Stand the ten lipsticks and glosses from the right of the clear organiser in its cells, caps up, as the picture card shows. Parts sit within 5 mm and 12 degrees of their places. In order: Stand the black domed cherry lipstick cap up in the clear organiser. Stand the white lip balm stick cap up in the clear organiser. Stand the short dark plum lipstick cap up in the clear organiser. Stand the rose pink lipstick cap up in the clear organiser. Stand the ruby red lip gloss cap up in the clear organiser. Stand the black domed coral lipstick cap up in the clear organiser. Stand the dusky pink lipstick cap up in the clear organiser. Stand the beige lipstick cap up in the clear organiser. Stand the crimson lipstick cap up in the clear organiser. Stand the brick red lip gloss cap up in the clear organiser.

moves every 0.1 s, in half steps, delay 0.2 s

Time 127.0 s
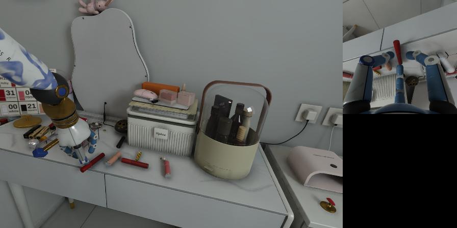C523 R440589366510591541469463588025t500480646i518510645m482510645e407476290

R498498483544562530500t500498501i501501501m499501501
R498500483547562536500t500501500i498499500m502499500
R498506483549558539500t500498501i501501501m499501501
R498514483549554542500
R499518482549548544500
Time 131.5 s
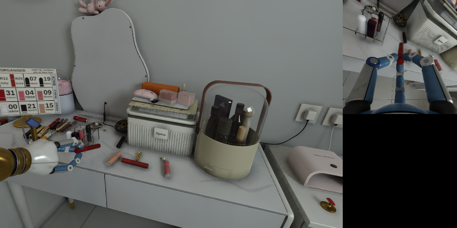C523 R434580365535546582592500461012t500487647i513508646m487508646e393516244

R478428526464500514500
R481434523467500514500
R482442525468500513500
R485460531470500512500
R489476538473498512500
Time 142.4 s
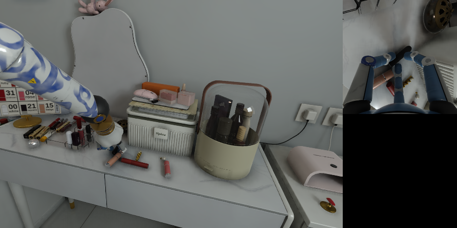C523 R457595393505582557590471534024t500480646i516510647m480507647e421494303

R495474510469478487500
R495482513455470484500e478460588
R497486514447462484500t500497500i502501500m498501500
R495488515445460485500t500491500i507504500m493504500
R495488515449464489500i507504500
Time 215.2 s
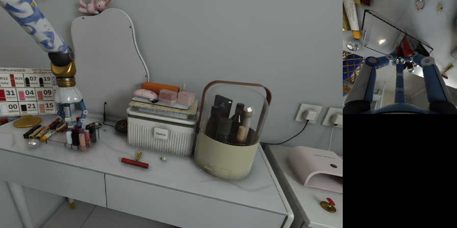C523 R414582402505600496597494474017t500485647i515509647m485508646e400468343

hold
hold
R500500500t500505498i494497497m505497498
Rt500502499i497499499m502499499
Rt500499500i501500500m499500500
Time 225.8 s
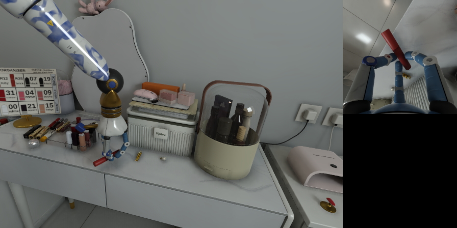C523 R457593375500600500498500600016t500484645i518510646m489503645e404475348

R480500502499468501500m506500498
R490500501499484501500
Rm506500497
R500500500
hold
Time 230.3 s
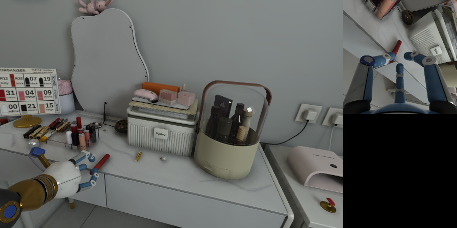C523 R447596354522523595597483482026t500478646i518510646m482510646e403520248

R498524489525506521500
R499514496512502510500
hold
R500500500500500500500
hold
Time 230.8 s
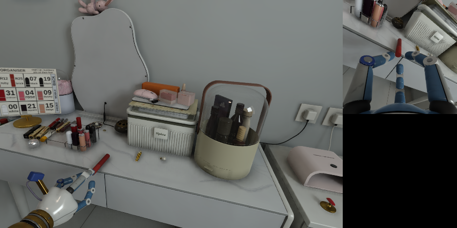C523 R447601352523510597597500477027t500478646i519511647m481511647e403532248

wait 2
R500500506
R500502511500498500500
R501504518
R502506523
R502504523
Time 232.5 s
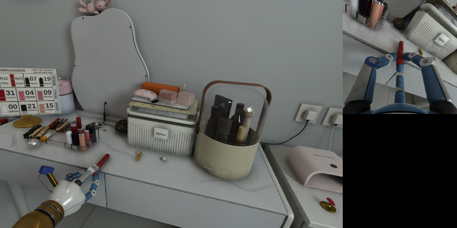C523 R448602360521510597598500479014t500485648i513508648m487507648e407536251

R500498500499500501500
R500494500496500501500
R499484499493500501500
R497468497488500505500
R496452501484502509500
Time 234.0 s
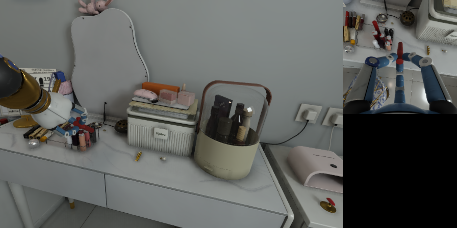C523 R433559372511574566582531452012t500485647i512507647m488507647e382451300

R480470576458524528500e481492583
R481484586456528527500e516508570
R481494591454530524500
R481498594451530521500
R479500598450532519500
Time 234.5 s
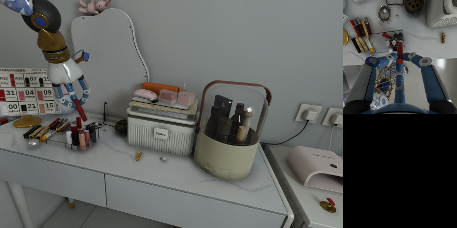C523 R426551395497597524556522420012t500485647i512507647m488507647e377450325

R480500584457528512500
R486502556470520506500
R492500529484512504500
hold
hold
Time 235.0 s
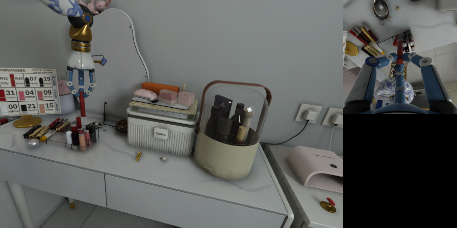C523 R422552410490599496539500408012t500485647i512507647m488507647e387461347

hold
hold
R497500500499502499500
R497500500500502497500
R496502498502504496500
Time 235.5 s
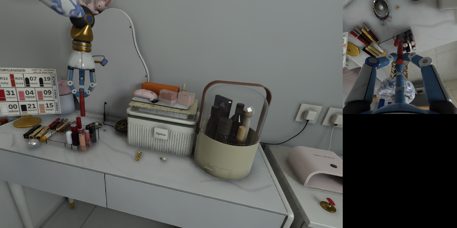C523 R421552410491600496538500407012t500485647i512507647m488507647e387461348

R494506497502506496500
R496514498
R497522500500502497500
R499532501
R499540499
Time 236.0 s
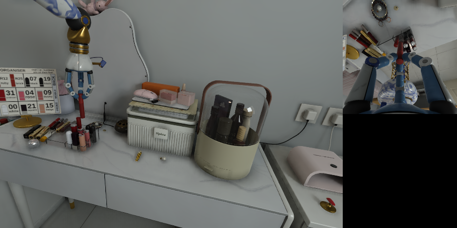C523 R421555410494600497535499406012t500485647i512507647m488507647e386461348

R500534500
R500522500
hold
hold
R500500500
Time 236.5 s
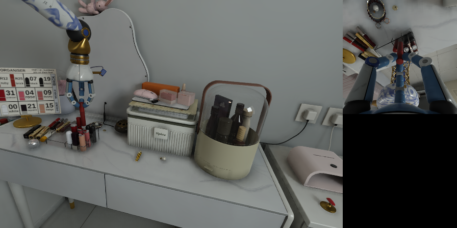C523 R420562410494600497535499406012t500485647i512507647m488507647e387463350

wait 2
R501502499
R501506499
R500514500
R499522499
R499532499
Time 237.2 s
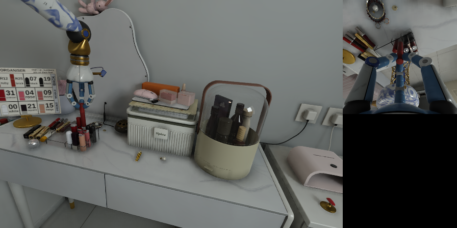C523 R420564410494600497535499406012t500485647i512507647m488507647e388463350

R500538500
R500538500e518516508
R499536499
R501530499
R500524500t500504498i493496496m505497497
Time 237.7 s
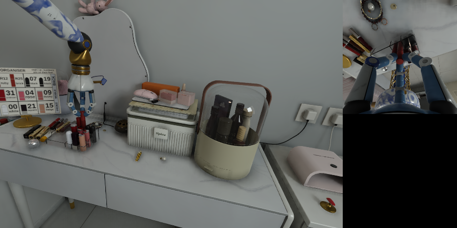C523 R420573410494600497535499406012t500485647i512507647m488507647e391467352

R500516500
R500508500
R500504500
hold
hold
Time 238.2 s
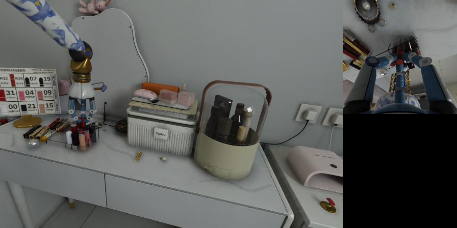C523 R420578410494600497535499406012t500485647i512507647m487507647e392468354

hold
Rt500502499i497498498m503499499
Rt500500501i499500500m501500500
Rt500499500i501500500m499500500
Rt500498500i501501500m498501500
Rt500498499i502501499
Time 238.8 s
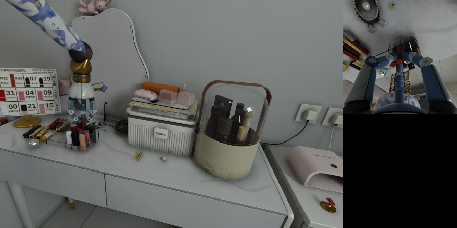C523 R420579410494600497535499406015t500484647i513508647m486507647e392468354

Rm498501500
Ri502501500
hold
R500496500
R500492500
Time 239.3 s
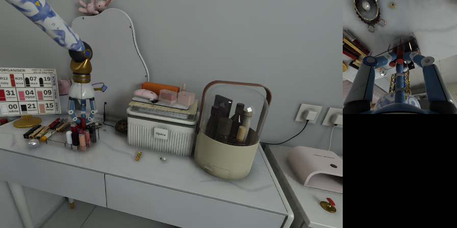C523 R420578410494600497535499406019t500482647i515509647m484508647e392468354

R500480500
R500464500
R502446493501500501500
R505436485506500500500
R510442466513500496500
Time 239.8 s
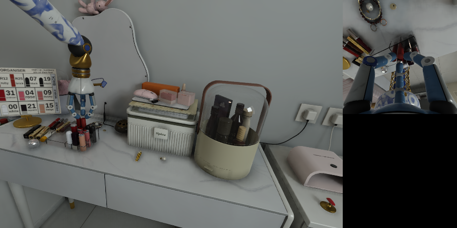C523 R421569409494600498535501406019t500482647i515509647m484508647e390465351

R517460438521500494500
R522478415530502491500t500495500i505502500m496503500
R525492401534502490500t500489500i509505500m491506500
R527498396537500490500t500489500i510506500m490506500
R527500396537500490500
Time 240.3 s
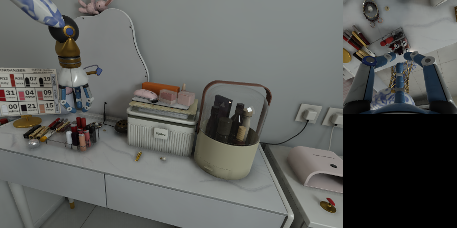C523 R427561389502597525535522409031t500475647i520512647m480512647e381452330

R527502396536502489500
R527502402536502489500e495496421
R523502419530500491500e503502429
R518500443521500494500e505504452
R510500472510500496500e505504473
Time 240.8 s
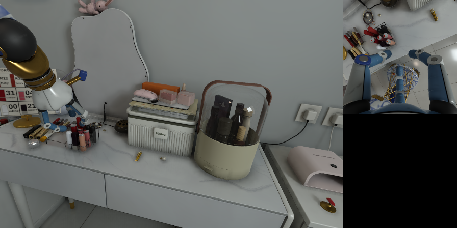C523 R434561365511585552537545419043t500470647i526515647m474515647e377449308

R503500489e503502489
Re501500499
R500500500500500500500
hold
hold
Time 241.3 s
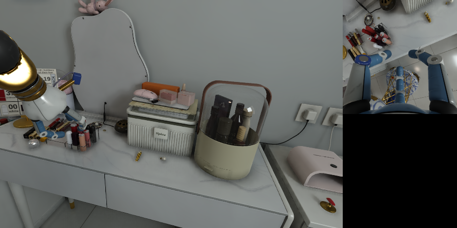C523 R435561362513582556538548421043t500470647i526515647m474515647e377449305

hold
hold
hold
hold
hold
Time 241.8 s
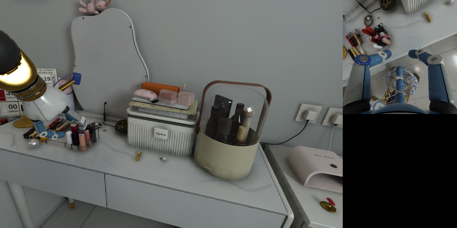C523 R435561362513582556538548421043t500470647i526515647m474515647e377449305

hold
hold
hold
hold
hold
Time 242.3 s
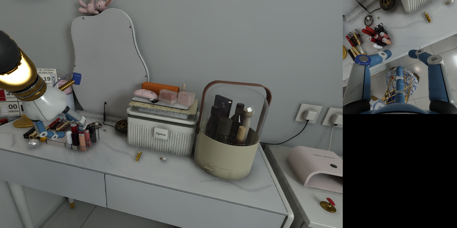C523 R435561362513582556538548421043t500470647i526515647m474515647e377449305

done
